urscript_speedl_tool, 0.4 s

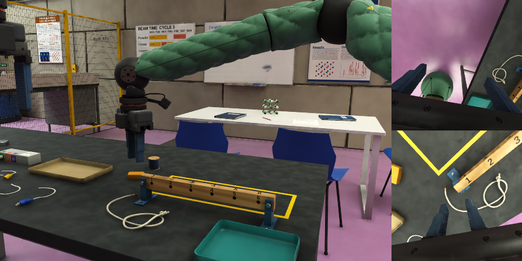R -155 226 813, 1 100 0, 62 0 -78, 33. L -301 57 472, 0 100 0, 35 0 94, 110. Camera 1202, 0 19 98, 100 -1 0

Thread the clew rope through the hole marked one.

speedl(in_tool([-0.069, -0.063, 0.143, 0.00, -0.01, -0.52]), a=5) # right
rq_move(190) # right
speedl(in_tool([0.000, 0.000, -0.001, 0.00, 0.00, 0.00]), a=5) # left
rq_move(0) # left
